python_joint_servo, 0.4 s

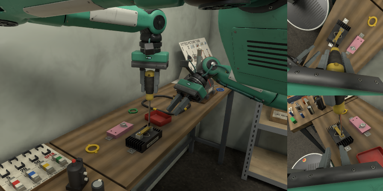R joints 8 20 -38 120 -125 73 -40, 391 32 102, 2 77 -63, 100 -3 -1, 24. L joints 85 38 -100 127 78 -83 -138, 419 115 192, 1 1 -100, 74 67 1, 31. Torso joints 688. Camera -116 492 414, 78 -51 -35, -55 -83 0
right.servo_j([0.135, 0.351, -0.657, 2.091, -2.175, 1.275, -0.702])
right.gripper.move(0.024)
left.servo_j([1.479, 0.659, -1.740, 2.216, 1.363, -1.446, -2.401])
left.gripper.move(0.031)
torso.move(0.688)

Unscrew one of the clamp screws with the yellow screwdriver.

right.servo_j([0.137, 0.350, -0.657, 2.094, -2.175, 1.279, -0.698])
left.servo_j([1.443, 0.661, -1.704, 2.214, 1.354, -1.468, -1.805])
left.gripper.move(0.000)
torso.move(0.686)
